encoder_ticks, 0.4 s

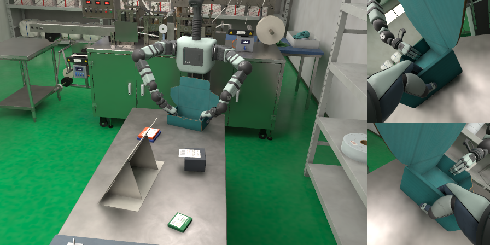R joints 93 25 40 94 11 -27 -97, 375 -65 820, -33 -1 -94, 2 100 -2, 3, tips 17 33 102, 18 49 104, 4 48 103, -10 48 100. L joints 90 39 47 82 26 -49 -128, 408 175 836, -29 -10 -95, 14 98 -14, 3, tips 12 -32 102, 14 -48 104, 4 -48 104, -10 -49 101. Torso joints 788. Base. Camera 2410 543 1814, -87 -23 -44, -27 96 3
3107,2329,2505,3115,2172,1740,945,3,17,33,102,18,49,104,4,48,103,-10,48,100,3071,2493,2588,2977,2339,1489,589,3,12,-32,102,14,-48,104,4,-48,104,-10,-49,101,788,0,0,2048

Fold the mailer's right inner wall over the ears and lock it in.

3096,2326,2499,3108,2173,1747,941,1,18,61,86,17,32,96,4,43,100,-10,48,100,3018,2481,2593,2906,2306,1405,576,1,16,-56,91,17,-34,99,4,-42,101,-10,-46,100,786,0,0,2048
